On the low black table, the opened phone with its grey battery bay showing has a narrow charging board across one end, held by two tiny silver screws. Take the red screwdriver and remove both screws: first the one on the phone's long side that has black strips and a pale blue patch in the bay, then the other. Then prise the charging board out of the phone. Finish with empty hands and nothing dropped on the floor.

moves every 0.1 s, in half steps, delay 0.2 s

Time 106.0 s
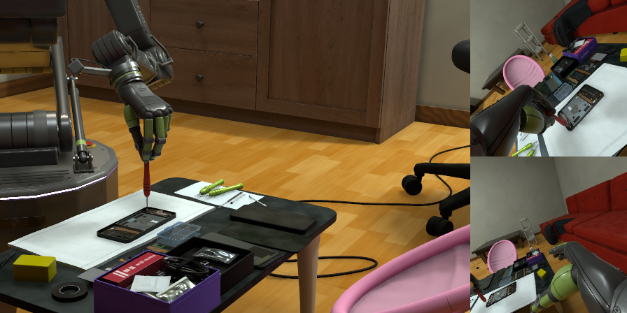C517 R359574547585550516531477408096t515488623i521606624m504606625r487607622l472604602e276565629 L459606590506599490426511566000t513459624i524444626m506446625r489457556l478458551e450582684

L497500498500448500500
L498500496500450500500
L499500497503448499500
L498500499502448501500
L499500497500450500500
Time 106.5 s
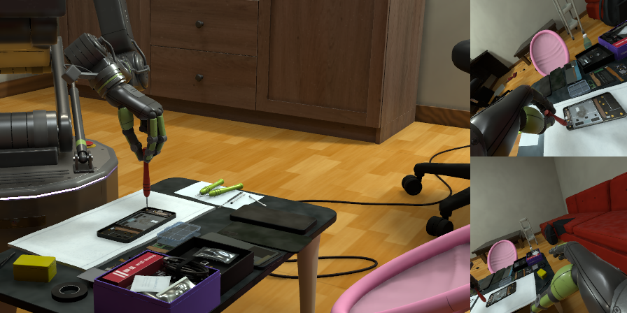C517 R359574547585550516531477408096t515488623i521606624m504606625r487607622l472604602e276565629 L458606589510599494403511523000t513459624i524444626m506446625r489457556l478458551e437582672

L501500498501448498500
L501500498500448500500e478470448
L501500498500450500500
L504500498500448500500e466466448
L501500498500450500500e454462450
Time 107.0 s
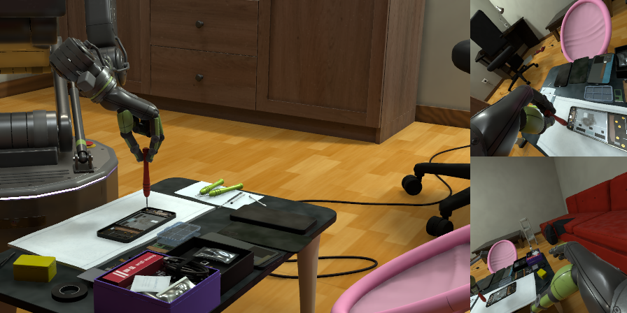C517 R359574547585550516531477408096t515488623i521606624m504606625r487607622l472604602e276564629 L458606589511599500404511473000t513459624i524444626m506446625r489457556l478458551e428576657

L500500500500462500500e463466460
L500500500500474500500
L503502499500486500500
hold
hold
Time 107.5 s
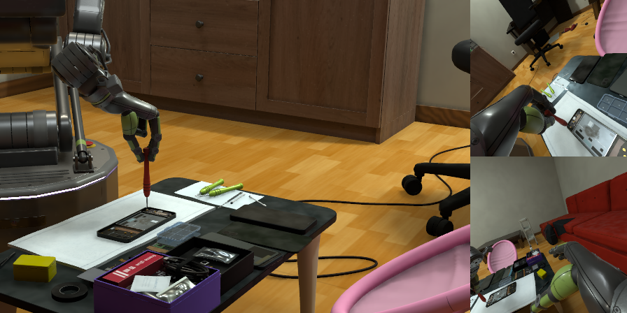C517 R359574547585550516531477408096t515488623i521606624m504606625r487607622l472604602e276564629 L458606589510599505422511438000t513459624i524444626m506446625r489457556l478458551e420567646

L501500503
hold
hold
L500494500e489498498
L500490500500504500500e486502500
L499486502501522498500e501520522
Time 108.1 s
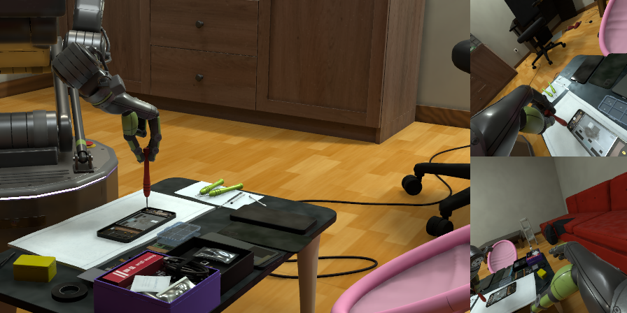C517 R359574547585550516531477408096t515488623i521606624m504606625r487607622l472604602e276565629 L458606589510599505424511436000t513459624i524444626m506446625r489457556l478458551e420567645

L500488504501546498500e523542545
L501490503498568499500e553554569
L500496504500586500500e564558585
L498498506500594500500
L498498506500594500500
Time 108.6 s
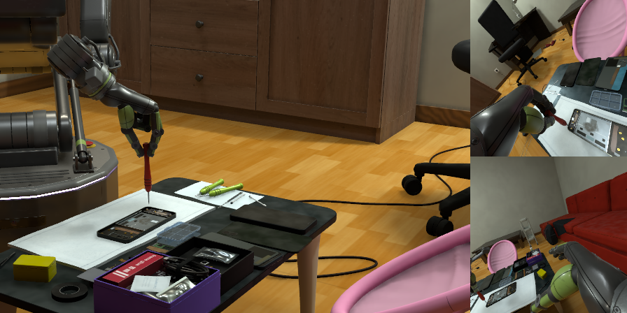C517 R359574547585550516531477408096t515488623i521606624m504606625r487607622l472604602e276564629 L458603589513599500405512472000t513459624i524444626m506446625r489457556l478458551e424574654

L501498506500594500500
L506498506499594502500
L506498506499592502500
L507498507499594502500
L510498504499592502500
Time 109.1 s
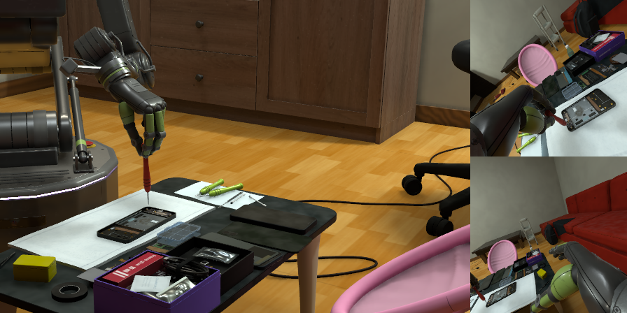C517 R359574547585550516531477408096t515488623i521606624m504606625r487607622l472604602e276565629 L458603590509599491419512557000t513459624i524444626m506446625r489457556l478458551e441584678

L511498502499592502500
L509498501499592502500
L510498499500590504500
L511496497500588504500
L511494497498584503500
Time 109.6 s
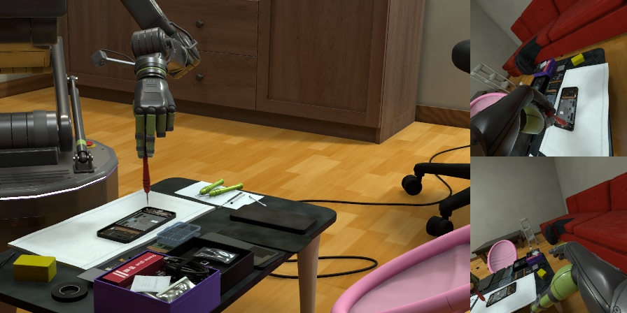C517 R359573547585550516531477408096t515488623i521606624m504606625r487607622l472604602e276565629 L459604591499599488493512599000t513459624i524444626m506446625r489457556l478458551e467574694

L510496495499584502500
L509496494499586502500m500502499e502478433
L504498493498590503500
L503500492499592502500
L503500492499582502500
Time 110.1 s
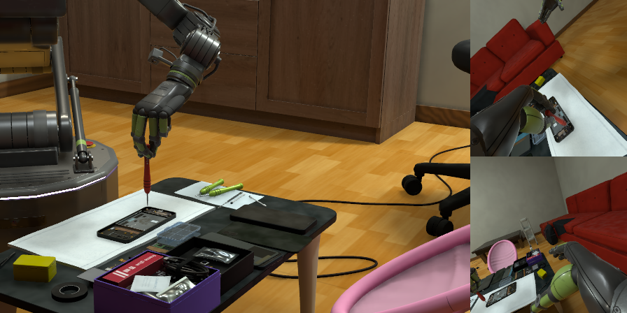C517 R359573547585550516531477408096t515488623i521606624m504606625r487607622l472604602e276565629 L460604590490599493568512573000t513459624i524444626m506446625r489457556l478458551e478561685

L502502494500560500500
L499502497500536500500
hold
hold
hold
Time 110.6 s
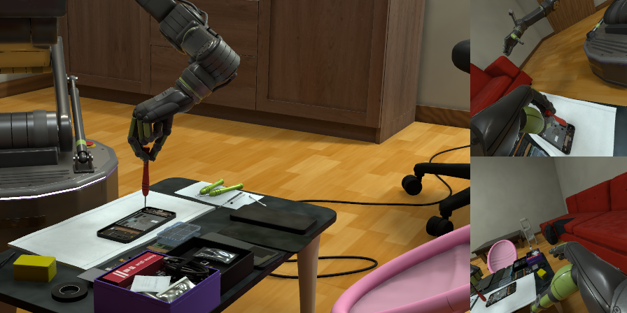C517 R359574547585550516531477408096t515488623i521606624m504606625r487607622l472604602e276565629 L460605589486599499596513525000t513459624i524444626m506446625r489457556l478458551e472555663

L503498499503500495500
L503498499505500492500
hold
hold
hold
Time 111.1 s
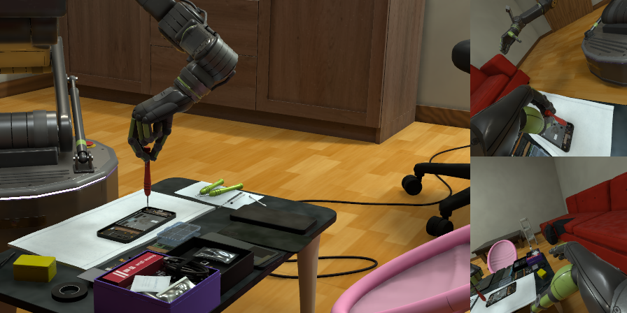C517 R359574547585550516531477408096t515488623i521606624m504606625r487607622l472604602e276565629 L461605589490599502596509525000t513459624i524444626m506446625r489457556l478458551e472554661

hold
L497498501
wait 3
L497496501
L497498501
L499500502
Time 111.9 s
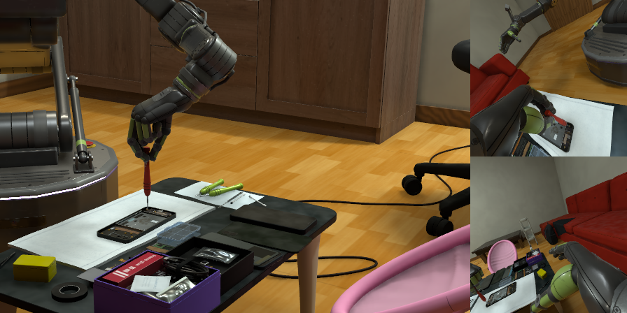C517 R359574547585550516531477408096t515488623i521606624m504606625r487607622l472604602e276565629 L461605589490599502596509525000t513459624i524444626m506446625r489457556l478458551e472554661

L499504502
hold
hold
hold
L501498503502488501500
L502500504501474503500
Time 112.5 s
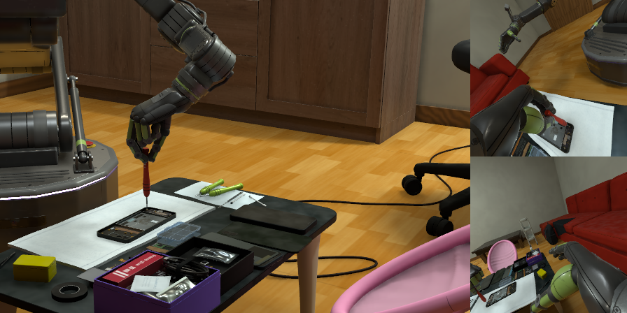C517 R359574547585550516531477408096t515488623i521606624m504606625r487607622l472604602e276565629 L460606589490599502596509525000t513459624i524444626m506446625r489457556l478458551e472554661

L502500504499462502500
L500500504500452500500
L500500504500448500500
L500500504500448500500
L500500504500446500500
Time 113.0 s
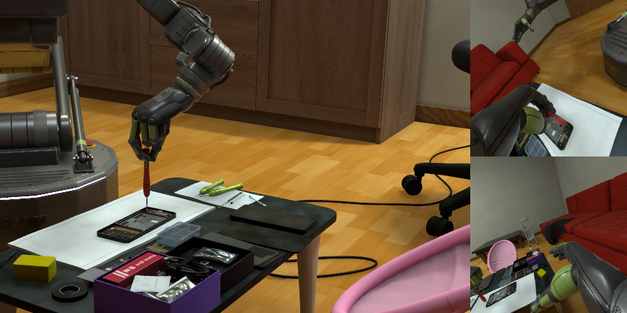C517 R359574547585550516531477408096t515488623i521606624m504606625r487607622l472604602e276565629 L460606589489599500586510550000t513459624i524444626m506446625r489457556l478458551e475558671

L498500503498448499500
L498500503498448499500
L500500504500448500500t502490496i499508497m500501500
L498500503500446500500
L496500502500448500500
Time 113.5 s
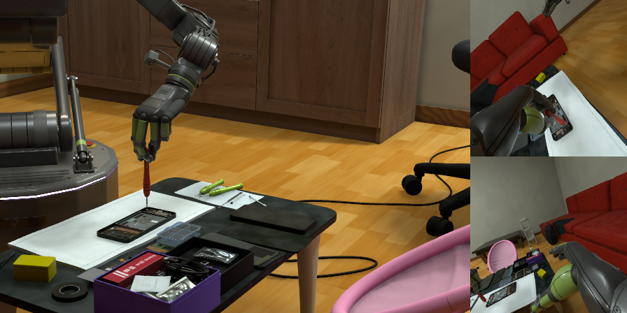C517 R359574547585550516531477408096t515488623i521606624m504606625r487607622l472604602e276565629 L460605590491599494552510585000t513459624i524444626m506446625r489457556l478458551e478562686

L496500502500450500500
L497500501500448500500
L497500501500448500500
L496500502500448500500
L497500501500448500500
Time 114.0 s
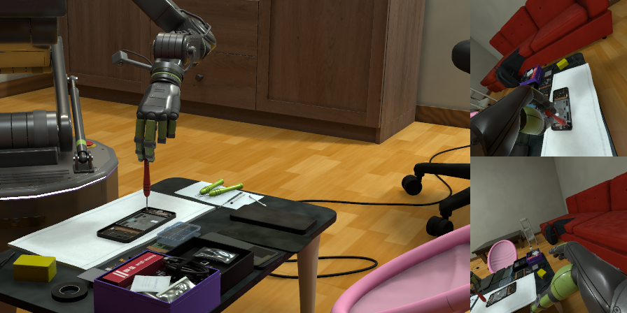C517 R359573547585550516531477408096t515488623i521606624m504606625r487607622l472604602e276565629 L460605590494599490505510599000t512459624i525445626m506446625r489457556l478458551e475567693

L496500500501448498500
L496500500501448498500
L496500500501448498500
L497500498501448498500t504490497i497508497m500503499
L497500498500448500500
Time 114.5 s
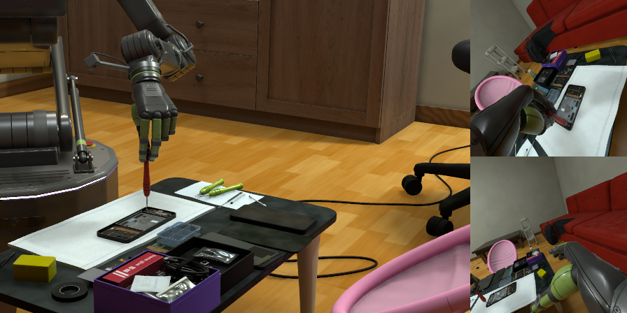C517 R359574547585550516531477408096t515488623i521606624m504606625r487607622l472604602e276565629 L459606590499599488457510590000t512459624i525445626m506446625r489457556l478458551e463577692

L494500498500448500500
L497500498503448499500
L497500498503448499500e454506452
L497500498501448498500
L497500498500448500500
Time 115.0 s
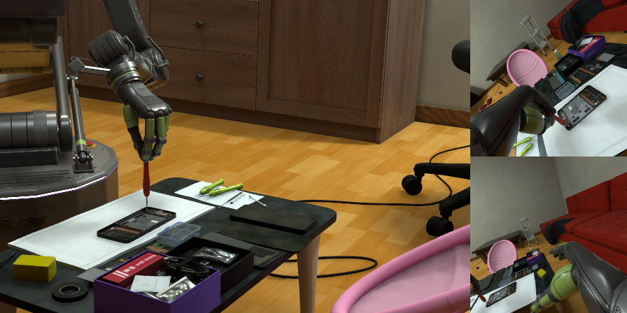C517 R359574547585550516531477408096t515488623i521606624m504606625r487607622l472604602e276565629 L459606590505599489419510558000t513459624i524444626m506446625r489457556l478458551e448583683

L498500496500450500500
L499500497503450499500
L499500497502448501500
L497500498500448500500
L498500499500450500500
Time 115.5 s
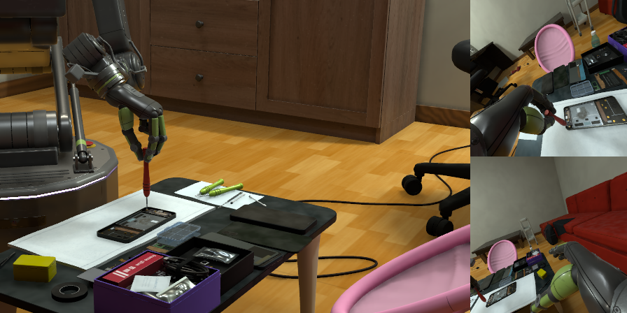C517 R359574547585550516531477408096t515488623i521606624m504606625r487607622l472604602e276565629 L458606590509599493401510513000t513459624i524444626m506447625r489457556l478458551e436582670

L501500498500450500500e477472450
L501500498500448500500
L502500497500448500500e469466448
L502500497500450500500e458464447
L501500498500462500500e462468459
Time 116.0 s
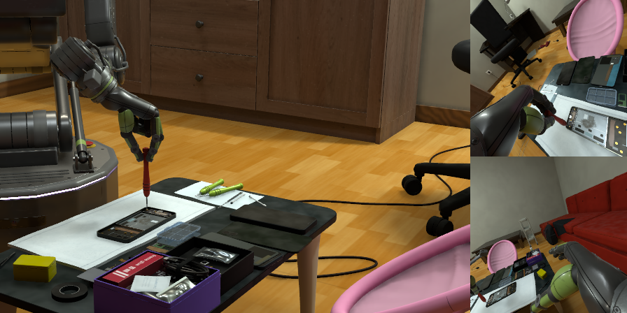C517 R359574547585550516531477408096t515488623i521606624m504606625r487607622l472604602e276564629 L458606589511599498407509464000t513459624i524444626m506447625r489457556l478458551e427575656

L500500500500474500500
L502500501500486500500
hold
hold
L500494500e488500497
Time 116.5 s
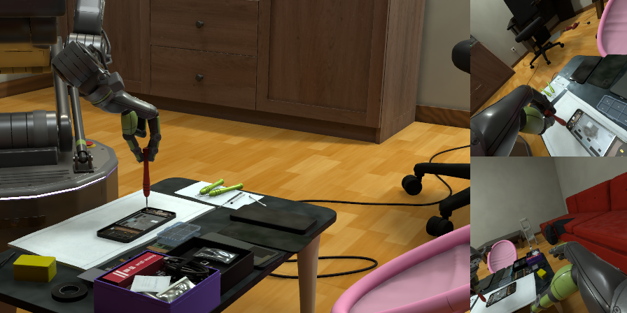C517 R359574547585550516531477408096t515488623i521606624m504606625r487607622l472604602e276564629 L458606589511599502423509436000t513459624i524444626m506447625r489457556l478458551e420568647

L501488503500504500500e486502500
L501484503500522500500e504518519
L502484501501544498500e529534540
L504490500501566498500e552546561
L507494500500584500500e567550578
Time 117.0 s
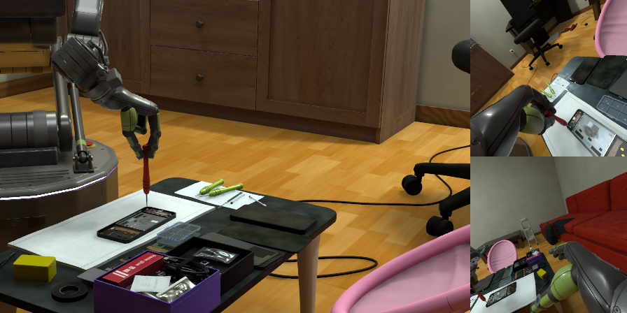C517 R359574547585550516531477408096t515488623i521606624m504606625r487607622l472604602e276564629 L458604589511599501419510442000t513459624i524444626m506446625r489457556l478458551e419570648

L510496499500590500500
L514498497500592500500e569530581
L518498497499592502500e575518580
L521498497499590502500e570512577
L524498496499590502500
